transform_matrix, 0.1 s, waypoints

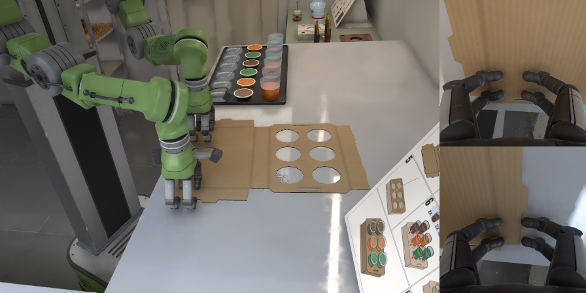R 537 -189 -2, -3 7 -100, 42 -90 -8, 28, tips 18 -22 131, 18 22 130, -18 22 130, -18 -22 130. L 432 32 0, 0 0 -100, 42 -91 0, 28, tips 18 22 130, 18 -22 131, -18 -22 131, -18 22 131. Base. Camera 964 -642 545, -48 67 -56, 85 53 -9
right matrix: 0.908 0.418 -0.031 0.537 0.419 -0.905 0.075 -0.189 0.003 -0.081 -0.997 -0.002; gripper: 0.028; thumb: 0.018 -0.022 0.131; index: 0.018 0.022 0.130; middle: -0.018 0.022 0.130; ring: -0.018 -0.022 0.130
left matrix: 0.908 0.420 0.004 0.432 0.420 -0.908 0.000 0.032 0.004 0.002 -1.000 0.000; gripper: 0.028; thumb: 0.018 0.022 0.130; index: 0.018 -0.022 0.131; middle: -0.018 -0.022 0.131; ring: -0.018 0.022 0.131
base: 0.000 0.000 0.000

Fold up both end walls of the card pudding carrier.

right matrix: 0.908 0.418 -0.035 0.534 0.419 -0.904 0.077 -0.184 0.000 -0.085 -0.996 -0.004; gripper: 0.027; index: 0.018 0.022 0.131; middle: -0.018 0.022 0.131; ring: -0.018 -0.022 0.131
left matrix: 0.908 0.419 0.006 0.435 0.419 -0.908 -0.006 0.028 0.002 0.008 -1.000 -0.010; gripper: 0.027; thumb: 0.018 0.022 0.131
